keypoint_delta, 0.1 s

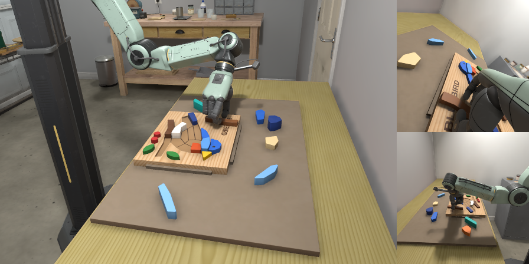R 58 463 946, -2 100 -3, -46 -4 -89, 14, tips 22 33 129, 23 80 131, 8 53 90, -13 48 80. Base. Camera 509, -2 47 88, 100 4 0

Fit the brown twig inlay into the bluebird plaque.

R500500500498499496502500504t500503500i500496500m500500500r500499500 B500500500
